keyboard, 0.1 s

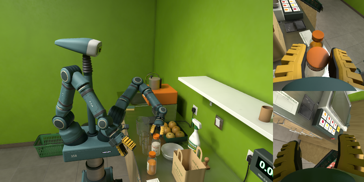R -34 610 786, 67 65 -37, 51 -76 -41, 62. L 145 682 1053, -27 42 -86, -95 0 30, 39. Camera 1808, 0 33 94, 100 -1 0

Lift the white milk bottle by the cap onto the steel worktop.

R> x1 L> a1 f12 s2 x10
